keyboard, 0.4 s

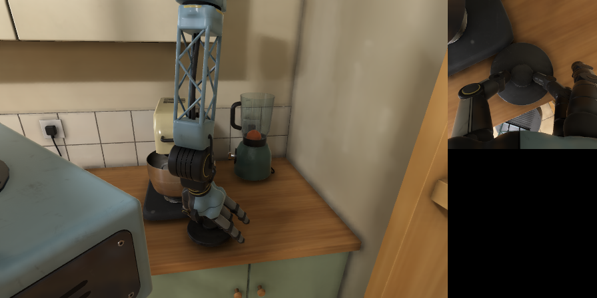R -35 503 615, 12 91 39, 95 1 -32, 44, tips 0 -36 175, 30 103 173, 0 32 177, -30 103 173. Camera 1454, 0 39 92, 100 -1 0

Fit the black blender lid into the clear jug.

> d24 r77 w9 e6 x15 index 0 -1 0 ring 0 -1 0
